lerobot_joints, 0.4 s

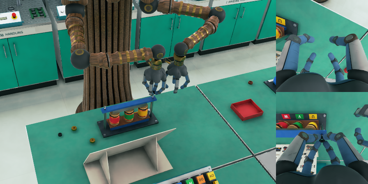R joints 11 83 -86 98 83 -95 36, 594 125 226, 0 0 -100, 64 77 0, 18, tips 0 -19 178, 19 0 178, 0 19 178, -19 0 178. L joints 68 89 -102 130 -98 81 -137, 516 302 168, 0 0 -100, -95 32 0, 75, tips 0 48 179, 48 0 179, 0 -47 179, -48 0 179. Torso joints 337. Base. Camera 1941 -467 1478, -71 26 -65, 30 95 6
{"right_j1.pos": 11.1, "right_j2.pos": 82.7, "right_j3.pos": -86.1, "right_j4.pos": 98.4, "right_j5.pos": 83.1, "right_j6.pos": -94.8, "right_j7.pos": 36.4, "right_grip.pos": 9, "right_thumb_x.pos": 0.0, "right_thumb_y.pos": -19.1, "right_thumb_z.pos": 177.9, "right_index_x.pos": 18.8, "right_index_y.pos": 0.0, "right_index_z.pos": 178.4, "right_middle_x.pos": -0.2, "right_middle_y.pos": 19.0, "right_middle_z.pos": 178.1, "right_ring_x.pos": -18.9, "right_ring_y.pos": -0.1, "right_ring_z.pos": 178.0, "left_j1.pos": 68.2, "left_j2.pos": 89.2, "left_j3.pos": -101.7, "left_j4.pos": 129.5, "left_j5.pos": -98.3, "left_j6.pos": 81.4, "left_j7.pos": -136.6, "left_grip.pos": 39, "left_thumb_x.pos": 0.0, "left_thumb_y.pos": 47.7, "left_thumb_z.pos": 179.1, "left_index_x.pos": 47.6, "left_index_y.pos": -0.4, "left_index_z.pos": 179.3, "left_middle_x.pos": -0.3, "left_middle_y.pos": -47.3, "left_middle_z.pos": 179.1, "left_ring_x.pos": -47.9, "left_ring_y.pos": 0.2, "left_ring_z.pos": 178.9, "t1.pos": 337.2, "forward.pos": 0.0, "left.pos": 0.0, "turn_left.pos": 0.0}

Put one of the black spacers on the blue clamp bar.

{"right_j1.pos": 11.3, "right_j2.pos": 82.0, "right_j3.pos": -86.6, "right_j4.pos": 98.3, "right_j5.pos": 82.3, "right_j6.pos": -94.3, "right_j7.pos": 36.2, "right_grip.pos": 2, "right_thumb_x.pos": 0.0, "right_thumb_y.pos": -17.5, "right_thumb_z.pos": 177.0, "right_index_x.pos": 15.8, "right_index_y.pos": -0.2, "right_index_z.pos": 177.1, "right_middle_x.pos": 0.0, "right_middle_y.pos": 15.7, "right_middle_z.pos": 177.1, "right_ring_x.pos": -15.7, "right_ring_y.pos": -0.4, "right_ring_z.pos": 177.0, "left_j1.pos": 68.2, "left_j2.pos": 89.2, "left_j3.pos": -101.7, "left_j4.pos": 129.5, "left_j5.pos": -98.3, "left_j6.pos": 81.4, "left_j7.pos": -136.6, "left_grip.pos": 39, "left_thumb_x.pos": 0.0, "left_thumb_y.pos": 47.7, "left_thumb_z.pos": 179.1, "left_index_x.pos": 47.5, "left_index_y.pos": -0.5, "left_index_z.pos": 179.3, "left_middle_x.pos": -0.4, "left_middle_y.pos": -47.2, "left_middle_z.pos": 179.2, "left_ring_x.pos": -47.5, "left_ring_y.pos": 0.5, "left_ring_z.pos": 179.0, "t1.pos": 337.2, "forward.pos": 0.0, "left.pos": 0.0, "turn_left.pos": 0.0}
